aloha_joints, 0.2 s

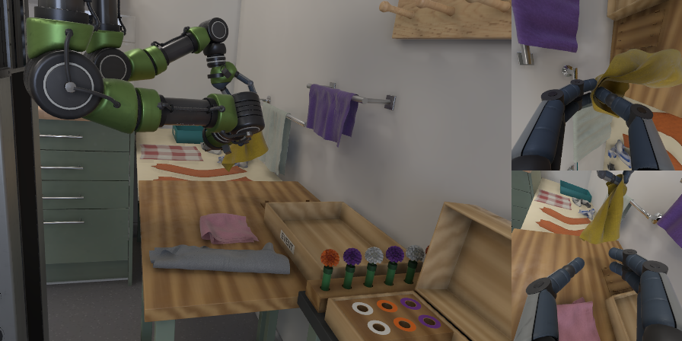R joints -21 -9 97 57 -90 -9, 395 100 224, 34 88 -34, 89 -18 43, 35, tips 0 -27 146, 12 25 147, -12 26 147. L joints 27 -6 123 11 -110 -28, 494 333 306, 77 -14 -62, -63 0 -78, 0, tips 0 6 143, 12 -8 145, -12 -9 145. Torso joints 794. Camera 199 -919 455, 25 93 -28, 97 -23 10
[0.466, -0.109, 2.152, 0.194, -1.917, -0.493, 0.00, 0.000, 0.006, 0.143, 0.012, -0.008, 0.145, -0.012, -0.009, 0.145, -0.358, -0.153, 1.692, 1.003, -1.568, -0.164, 0.28, 0.000, -0.027, 0.146, 0.012, 0.025, 0.147, -0.012, 0.026, 0.147, 0.794]

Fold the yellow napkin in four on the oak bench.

[0.489, -0.133, 2.234, 0.239, -1.952, -0.514, 0.00, 0.000, -0.004, 0.138, 0.012, 0.001, 0.141, -0.012, 0.001, 0.141, -0.358, -0.135, 1.651, 1.121, -1.582, -0.051, 0.28, 0.000, -0.027, 0.146, 0.012, 0.025, 0.147, -0.012, 0.026, 0.147, 0.794]
